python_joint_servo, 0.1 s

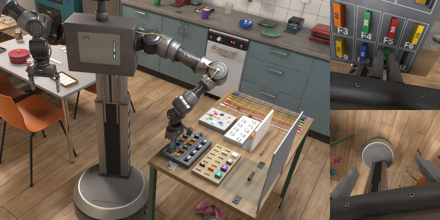R joints 138 26 -125 137 -52 22 -166, 376 -202 355, 0 0 -100, 0 -100 0, 110. L joints 62 70 -106 120 -56 -29 13, 298 419 21, 1 0 -100, 86 -50 1, 8. Torso joints 896. Base. Camera 1693 430 1169, -83 -4 -55, -9 99 6
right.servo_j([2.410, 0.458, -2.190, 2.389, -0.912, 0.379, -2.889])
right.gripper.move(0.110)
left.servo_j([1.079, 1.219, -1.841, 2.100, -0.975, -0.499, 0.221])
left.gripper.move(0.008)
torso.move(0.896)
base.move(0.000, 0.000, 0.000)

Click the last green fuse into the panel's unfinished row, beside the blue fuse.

right.servo_j([2.413, 0.455, -2.188, 2.383, -0.912, 0.386, -2.891])
left.servo_j([1.074, 1.217, -1.842, 2.102, -0.972, -0.506, 0.223])
left.gripper.move(0.022)
torso.move(0.895)
